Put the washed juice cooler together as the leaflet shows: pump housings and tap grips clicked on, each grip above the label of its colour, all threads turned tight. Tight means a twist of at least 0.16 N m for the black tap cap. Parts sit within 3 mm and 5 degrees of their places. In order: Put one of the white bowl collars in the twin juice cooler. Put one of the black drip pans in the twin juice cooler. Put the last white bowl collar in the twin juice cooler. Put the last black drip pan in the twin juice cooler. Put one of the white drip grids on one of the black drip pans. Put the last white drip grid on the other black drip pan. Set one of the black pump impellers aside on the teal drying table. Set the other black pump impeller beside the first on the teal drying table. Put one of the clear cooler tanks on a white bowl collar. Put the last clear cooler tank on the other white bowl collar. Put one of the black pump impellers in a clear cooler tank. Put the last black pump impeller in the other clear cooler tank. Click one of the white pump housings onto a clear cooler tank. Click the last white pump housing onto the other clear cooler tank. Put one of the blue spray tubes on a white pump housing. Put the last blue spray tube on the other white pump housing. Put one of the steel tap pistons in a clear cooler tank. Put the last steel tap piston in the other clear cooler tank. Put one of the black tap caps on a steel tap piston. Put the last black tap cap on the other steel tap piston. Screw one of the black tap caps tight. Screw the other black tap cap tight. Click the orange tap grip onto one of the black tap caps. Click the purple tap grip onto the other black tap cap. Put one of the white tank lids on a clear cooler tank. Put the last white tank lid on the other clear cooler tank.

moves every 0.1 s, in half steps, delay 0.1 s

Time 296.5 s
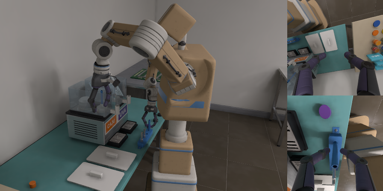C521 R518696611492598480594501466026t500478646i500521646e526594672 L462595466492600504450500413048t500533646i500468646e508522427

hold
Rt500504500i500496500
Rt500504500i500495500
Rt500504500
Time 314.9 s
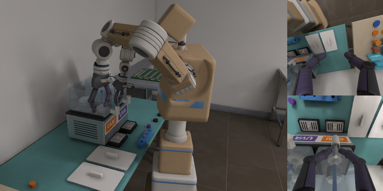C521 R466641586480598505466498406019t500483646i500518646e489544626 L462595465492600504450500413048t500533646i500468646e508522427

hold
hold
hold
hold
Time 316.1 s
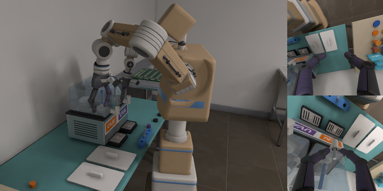C521 R474639586480598496516499401026t500479646i500521646e492541634 L462595465492600504450500413048t500533646i500468646e508522427

R558558505500430500500e496548527
R561558505500430500500e497548525
R559556504500430500500e498552527
R559556504500430500500e500558526
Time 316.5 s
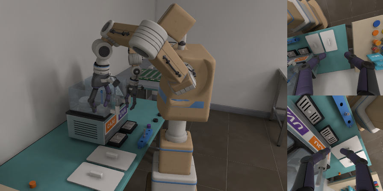C521 R486652586485598486563499423026t500479646i500521646e491551639 L462595465492600504450500413048t500533646i500468646e508522427

R561552505500430500500e504558527
R561552505500428500500e505556522
R558550505498428501500e510562525
R554550503498430501500e513570523 Le497500502
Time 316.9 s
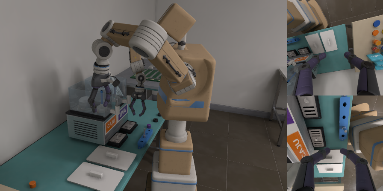C521 R498664587494598481594499465026t500479646i500521646e491563644 L462595465492600504450500413048t500533646i500468646e508521427

R554560503501430502500e510574513
R545568502500434503500e515576506
R531568504500456500500e519574511
R514554502500480500500
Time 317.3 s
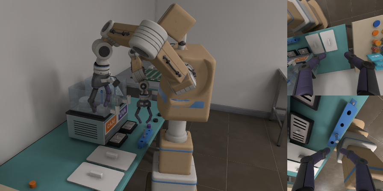C521 R509678588503598480599500513026t500479646i500521646e494579647 L462595465492600504450500413048t500533646i500468646e508522427

R507532499
hold
R501498502
hold
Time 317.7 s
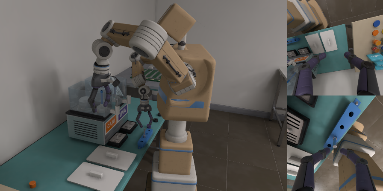C521 R510684588504598480598500518026t500479646i500521646e496586647 L462595465492600504450500413048t500533646i500468646e508522427

R501500502
R503518500498500501500
R502536499
R501544502498500501500
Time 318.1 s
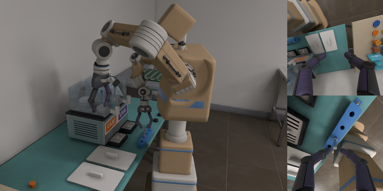C521 R510687588504598480598500518026t500479646i500521646e496588648 L462595465492600504450500413048t500533646i500468646e508522427

R501538502
R501522502
hold
R503498500
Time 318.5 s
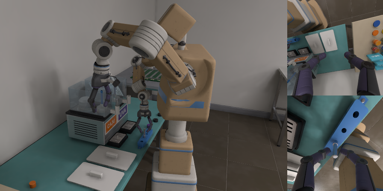C521 R509693588504598479598500518026t500479646i500521646e498593647 L462595465492600504450500413048t500533646i500468646e508522427

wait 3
Rt500505500i500496500
hold
Rt500505500
Rt500505500i500496500
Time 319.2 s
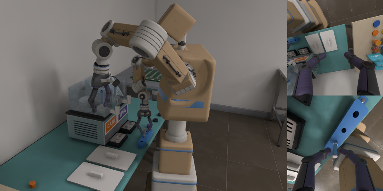C521 R510693588503598479598500518020t500482646i500519646e499594648 L462595465492600504450500413048t500533646i500468646e508522427

Rt500505500i500496500
Rt500505500i500496500
Rt500505500i500496500
Rt500501500i500499500
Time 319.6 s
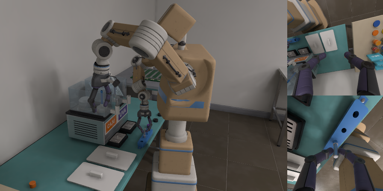C521 R509693588503598479598500518011t500488646i500515646e499594648 L462595465492600504450500413048t500533646i500468646e508522427

Rt500504498i500492497
Rt500509495i500485493
Rt500512494i500481491
hold
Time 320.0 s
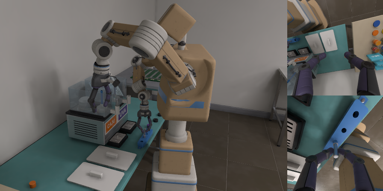C521 R509693588503598479598500518008t500489646i500513646e499594648 L462595465492600504450500413048t500533646i500468646e508522427

Rt500512495
hold
hold
R503476500
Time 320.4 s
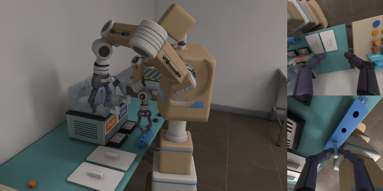C521 R510693588503598479598500518007t500490645i500513646e499594648 L462595465492600504450500413048t500533646i500468646e508522427

R501454502
R500446500500502500500
R499448498500508500500
R486448496500522500500
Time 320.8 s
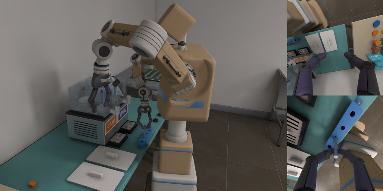C521 R509685587503598479599501517007t500490646i500513646e497589649 L462595465492600504450500413048t500533646i500468646e508522427

R471450492500536500500
R457446494502544499500e482452494
R449442497500546497500e484442492
R446436502500548500500
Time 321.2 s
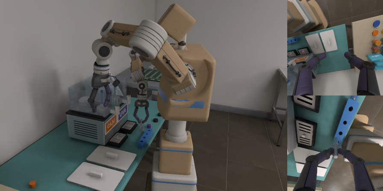C521 R502674586497598479599500489007t500490646i500513646e495581648 L462595465492600504450500413048t500533646i500468646e508522427

R449432507500548500500
R451426516500548500500
R453424522500548500500
R456420528500550500500
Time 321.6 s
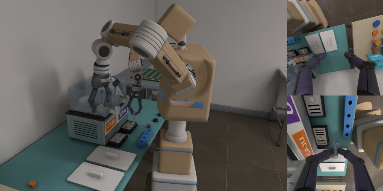C521 R490659589490598481589500455007t500490646i500513646e494568649 L462595465492600504450500413048t500533646i500468646e508522427

R461420531499550498500
R467422536499548498500
R471418544502548499500
R478422546502548499500e533442519
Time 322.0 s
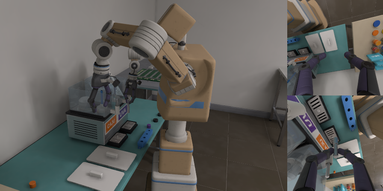C521 R482642596485598485567499426007t500490646i500513646e499555654 L462595465492600504450500413048t500533646i500468646e508522427

R481424551500548500500e540446522
R487432551500548500500
R492434555500548500500
R496440557500548500500e545462521
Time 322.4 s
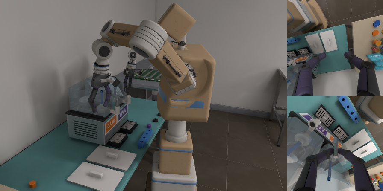C521 R478627607480598491537499407007t500490646i500513646e508544660 L462595465492600504450500413048t500533646i500468646e508522427

R503450559502548499500e547454514
R509462557502548499500e543462512
R512474554500548500500e537480514
R515492552500548500500
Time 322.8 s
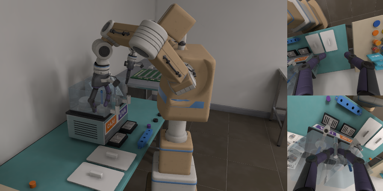C521 R478618619478598498502499400007t500490646i500513646e518536664 L462595466492600504450500413048t500533646i500468646e508522427

R519510546500546500500
R516526533500538500500
R511532517502528499500
R507520505502516499500
